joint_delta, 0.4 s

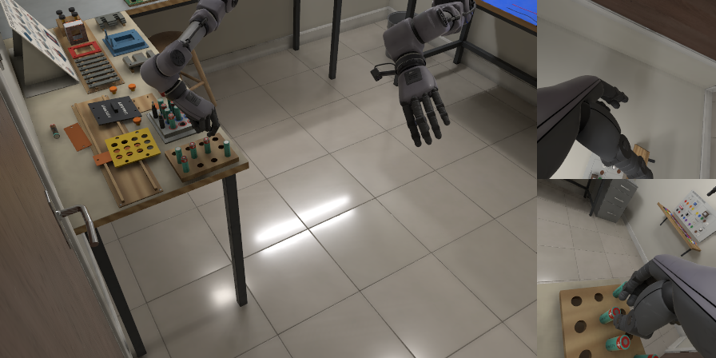R joints 2 14 81 51 -89 -99, 355 -269 900, 0 0 -100, -9 100 0, 21, tips 15 29 124, 22 65 126, 5 65 125, -11 40 66, -27 38 60. L joints -10 20 122 159 57 -169, 480 332 1126, 34 53 -78, -92 2 -39, 96, tips 15 12 123, 26 -105 124, 5 -106 125, -16 -106 122, -40 -102 103. Torso joints 706. Base. Camera 1366 306 1778, -68 -25 -69, -33 94 -2

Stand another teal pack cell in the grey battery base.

R520486426487534457506t500498500i500503500m500502500r500500500l500500500 B500500500
